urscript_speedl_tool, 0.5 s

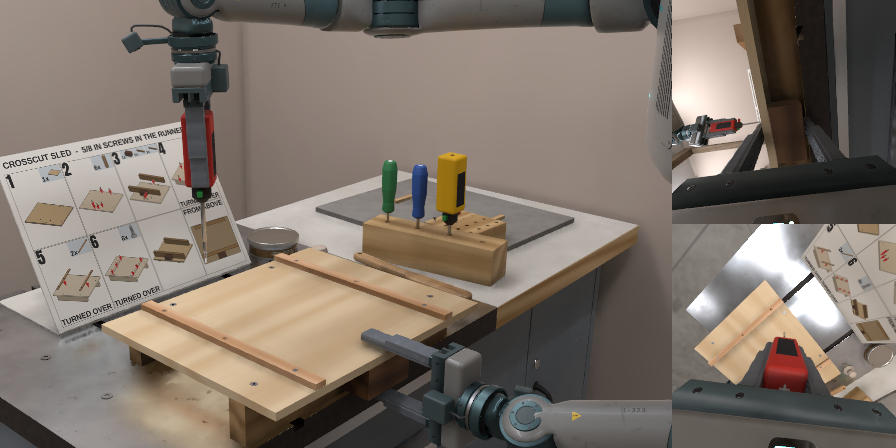R -191 347 1237, 3 100 0, 1 0 100, 42. L 56 581 1102, -74 0 68, 0 100 0, 70. Base. Camera 624, 0 32 95, 100 -1 0

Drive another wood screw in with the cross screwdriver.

speedl(in_tool([0.069, -0.074, 0.072, 0.01, 0.01, 0.02]), a=5) # right
rq_move(192) # right
speedl(in_tool([-0.002, 0.000, -0.001, 0.00, 0.00, 0.00]), a=5) # left
rq_move(116) # left
set_base([0.000, 0.000, 0.000])
